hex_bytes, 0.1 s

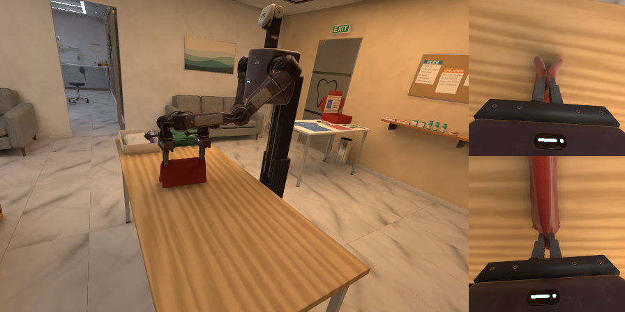R -133 483 1164, 0 100 -1, -53 1 85, 9. L -303 483 1061, -1 100 0, -53 0 85, 9. Base. Camera 1423, 4 36 93, 99 -11 0

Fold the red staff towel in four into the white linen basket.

8108567EA7E07FD75FFF88027E97F08087F774FFF8800800800
